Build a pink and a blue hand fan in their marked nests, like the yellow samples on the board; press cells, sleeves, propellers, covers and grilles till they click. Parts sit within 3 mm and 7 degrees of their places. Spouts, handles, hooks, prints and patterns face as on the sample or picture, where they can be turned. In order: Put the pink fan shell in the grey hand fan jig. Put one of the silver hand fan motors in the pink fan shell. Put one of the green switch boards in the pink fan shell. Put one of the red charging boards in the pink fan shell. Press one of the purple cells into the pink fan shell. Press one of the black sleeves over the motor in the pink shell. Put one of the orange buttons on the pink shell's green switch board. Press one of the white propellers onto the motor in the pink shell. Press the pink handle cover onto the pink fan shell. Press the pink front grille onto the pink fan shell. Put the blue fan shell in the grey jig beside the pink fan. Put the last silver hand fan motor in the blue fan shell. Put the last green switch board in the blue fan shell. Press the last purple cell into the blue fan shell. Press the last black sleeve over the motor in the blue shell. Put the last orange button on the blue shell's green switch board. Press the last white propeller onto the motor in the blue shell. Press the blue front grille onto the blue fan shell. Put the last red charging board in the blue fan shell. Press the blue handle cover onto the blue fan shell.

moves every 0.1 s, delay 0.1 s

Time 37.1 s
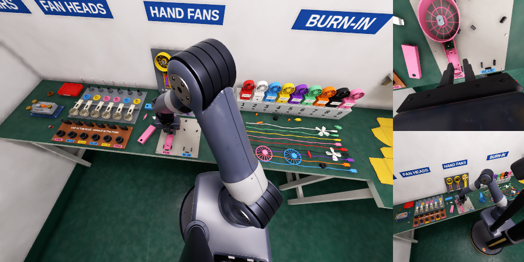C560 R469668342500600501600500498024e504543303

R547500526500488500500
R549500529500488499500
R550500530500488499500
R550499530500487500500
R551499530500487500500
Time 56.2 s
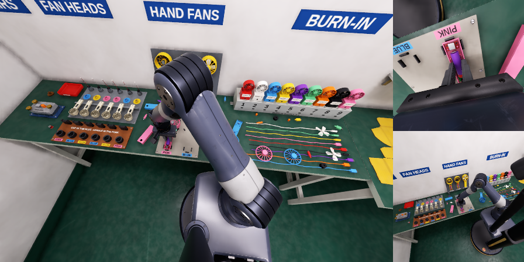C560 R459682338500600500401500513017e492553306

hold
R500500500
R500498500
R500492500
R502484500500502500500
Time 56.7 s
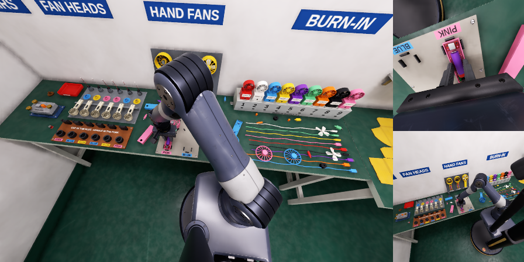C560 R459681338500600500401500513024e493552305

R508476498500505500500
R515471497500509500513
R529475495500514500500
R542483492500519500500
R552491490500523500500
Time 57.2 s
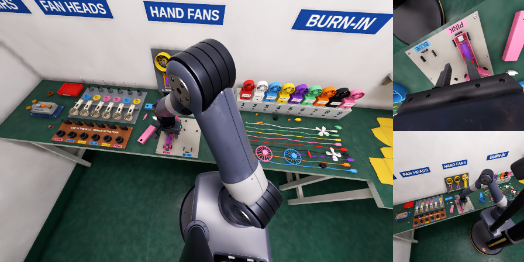C560 R471669336500600500406500534037e504541300

R558497489500525500500
R560500489500526500500
R560500489500526500500
R561499489500526499500
R560499489500525499500
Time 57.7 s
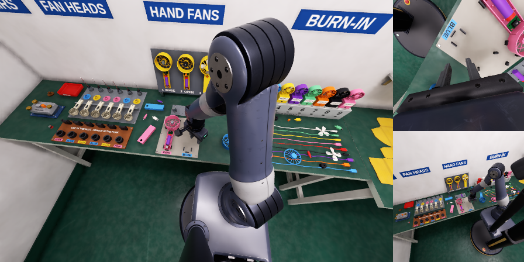C560 R503668330499600500433500575037e520534297

R561499489500526499500
R560500489500526499500
R561500489500526499500
R561500490500526499500
R561500490500526499500
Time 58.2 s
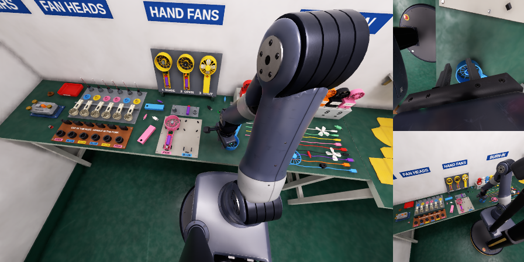C560 R539668324499600500482500598037e538530295

R561500490500526499500
R561499489500525499500
R562500489500526499500
R561500490500526499500
R561500490500525499500
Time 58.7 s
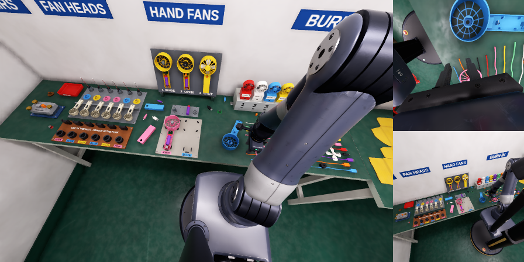C560 R569668318499600500527500596037e556531291

R561500490500525499500
R562500490499526499500
R563500490499527499500
R562500490500526499500
R561500490500525499500
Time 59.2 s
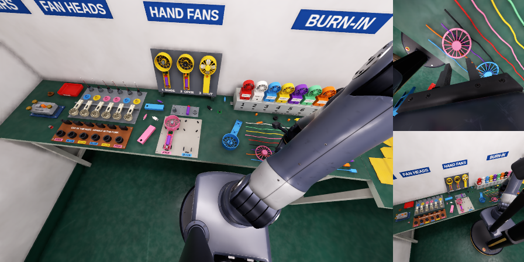C560 R601668312500600501569500572037e573534287

R562500490499526499500
R563500490499527500500
R563500490500526500500
R560500490500525499500
R560501489500526499500
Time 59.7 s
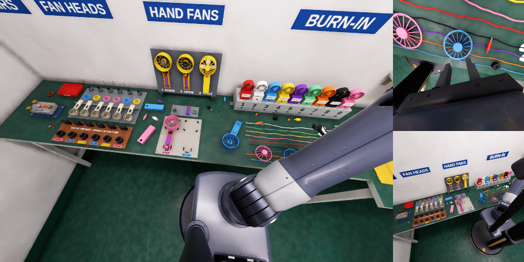C560 R635668307499600500595500531037e590542283

R558502490500525499500
R553505491499523499500
R542511493499519499500
R528518495500514500500
R514518497500509500500
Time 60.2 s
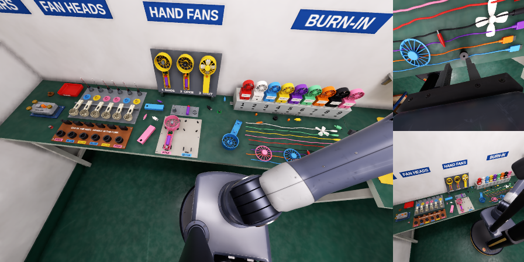C560 R660673302500600500600500492037e604555281

R505515499500505499500
R500508500
hold
hold
hold
hold
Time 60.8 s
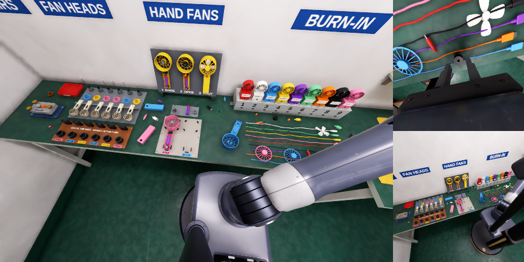C560 R661677302500600500599500487037e607557282

hold
R498500501
hold
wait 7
R500504500
R500509500
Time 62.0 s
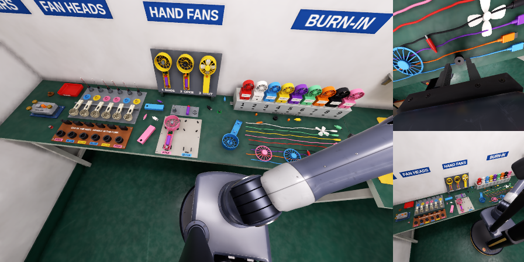C560 R661678302500600500599500488037e607558282

R501513499
R501513499
R500511500
R499508500
hold
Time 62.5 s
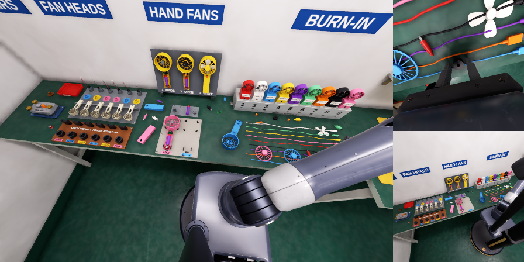C560 R661684302500600500599500488037e610562283

hold
R499499500500500500483
hold
hold
hold
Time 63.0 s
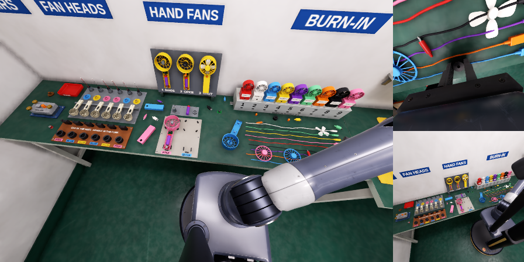C560 R661685302500600500599500488025e610562283

hold
hold
R499492500
R499482500
R495471501
R489465503
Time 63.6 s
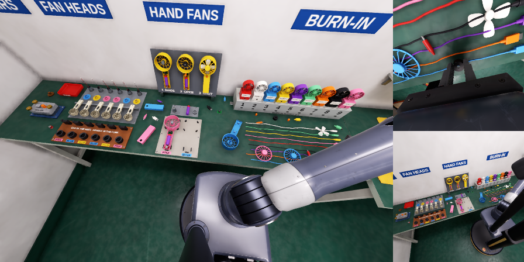C560 R660678302500600500599500487025e606557282

R478467507
R466475510
R453485514
R445494517
R442498518
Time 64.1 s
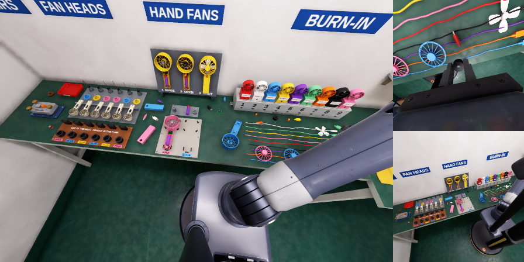C560 R640667309501600500599499488025e592544284

R440499518
R439500519
R440500519
R441500519
R441499518
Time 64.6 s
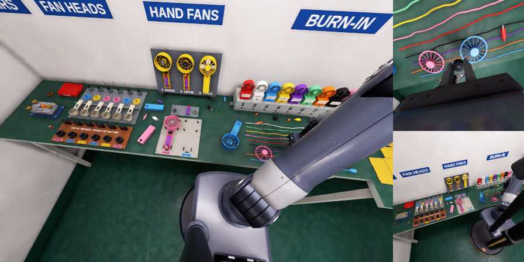C560 R608667319501600500599499487025e575536290

R440499518
R440500519
R441500519
R441500519
R439500520
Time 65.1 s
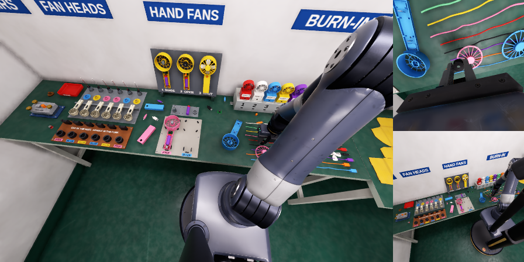C560 R575667329501600500599499487025e558533295

R441500519
R440499520
R441499520
R442500519
R441500519
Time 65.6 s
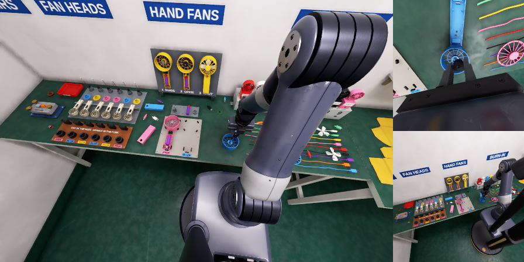C560 R543667340501600500599499488025e541533300

R441500520
R441500520
R440500520
R439500520
R439500521
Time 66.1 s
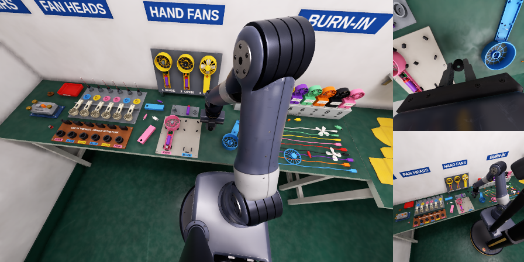C560 R510667350501600500599499488025e524538306

R441500520
R441500520
R440500520
R443500519
R447501518
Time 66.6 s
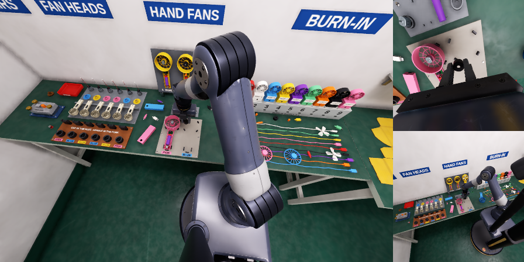C560 R478667360500600500599500487025e508547311

R456506514
R467511510
R482513506
R493513502
R500508500
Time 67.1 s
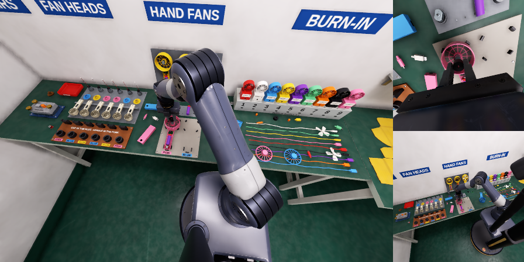C560 R463673365500600500599500488025e499556315

hold
R501500499
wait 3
R502499499
R503499499
hold
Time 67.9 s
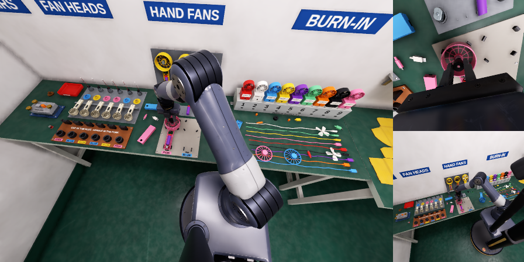C560 R463674365500600500599500488025e499557316

hold
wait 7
R500502500
R499504500
R500504500
R501504499
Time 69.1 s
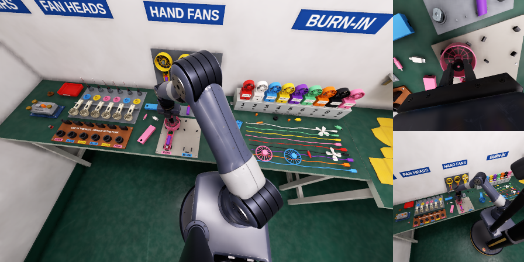C560 R463675366500600500599500488025e498558316

R501504499
R501504499
R501504499
R501504499
R501504499
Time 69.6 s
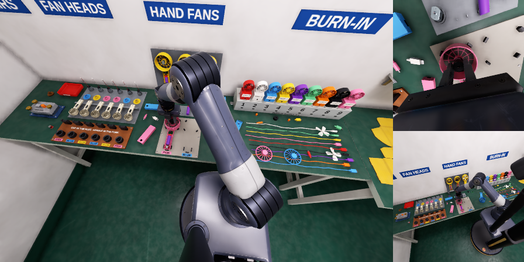C560 R463677366500600500599500488025e498559317

R500503499
R500503499
R501504500
R501504500
R501504499
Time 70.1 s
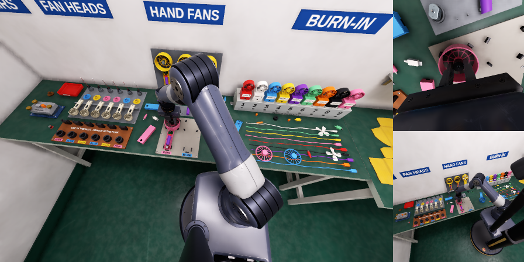C560 R463679366500600500599500488025e497560318

R501504499
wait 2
R501507499500500500492
R501509499
R501511499
R501513499
hold
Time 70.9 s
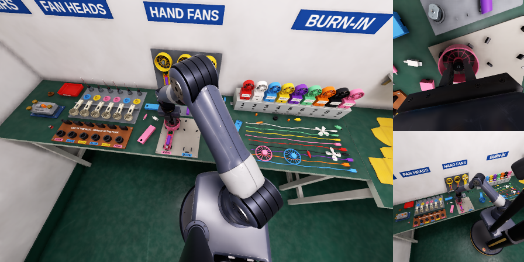C560 R462680366500600501599500488025e497561319

hold
hold
R501509499
R501505499
R501502499
R501499499500500500510
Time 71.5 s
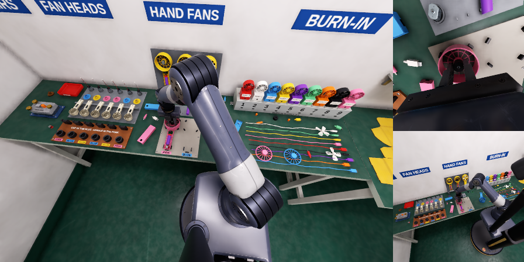C560 R463680366500600501599500488026e497560318

R501498499500500500507
hold
hold
R501498499
R501491499
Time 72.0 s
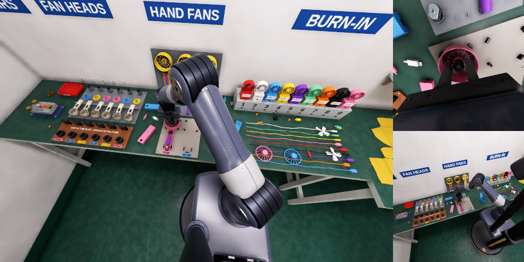C560 R463680365500600500599500488032e497560318

R503483500
R510477501
R519474502501500500491
R534479504502500500500
R547488506502500500500
